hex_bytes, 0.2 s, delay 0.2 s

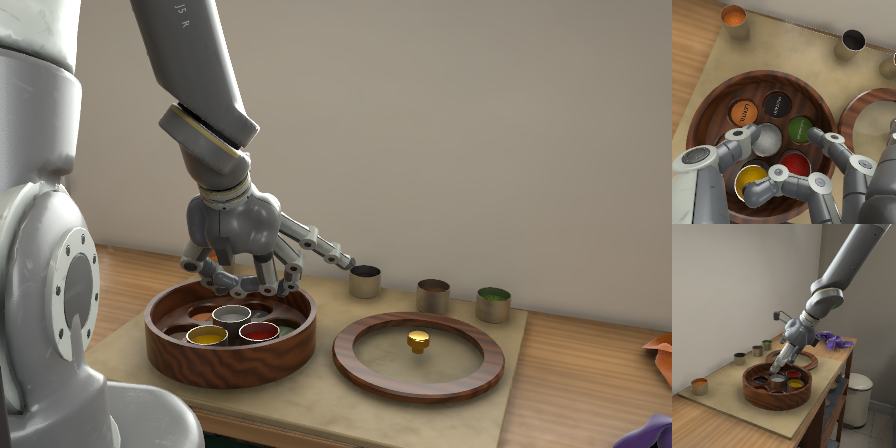R -104 391 884, 9 87 49, 99 -4 -11, 61, tips 0 -43 176, 30 126 155, 0 41 178, -30 -25 119. Base. Camera 498, 1 33 95, 100 -3 0

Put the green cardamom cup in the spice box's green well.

8DF9F786377580E8C19A4800800800800800800800800800800800800800800800
